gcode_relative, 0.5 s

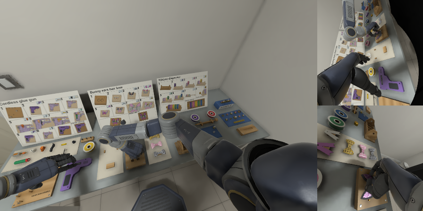R 371 38 30, 1 -1 -100, -42 -91 0, 4, tips 18 33 106, 18 60 108, 7 45 66, -10 42 58, -21 41 53. L 310 354 179, 27 17 -95, -43 90 4, 96, tips 15 12 123, 21 -106 124, 4 -106 125, -13 -107 122, -28 -104 102. Base. Camera 110 -19 687, 66 -18 -73, -26 -96 0

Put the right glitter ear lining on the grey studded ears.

T1 G91 G1 X-0.8 Y1.1 Z-4.6 A2.0 B-3.6 C0.0 S0.0
